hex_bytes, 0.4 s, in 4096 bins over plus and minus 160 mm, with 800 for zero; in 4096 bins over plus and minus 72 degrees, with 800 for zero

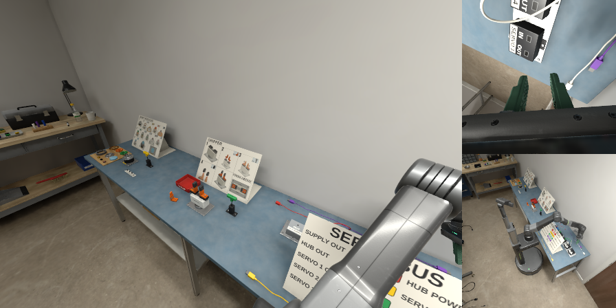R 773 599 311, 12 88 -45, 26 41 87, 31. Base. Camera 755, 0 50 87, 100 0 0

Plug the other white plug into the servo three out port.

63B8888BB80873C3DDB87800800800
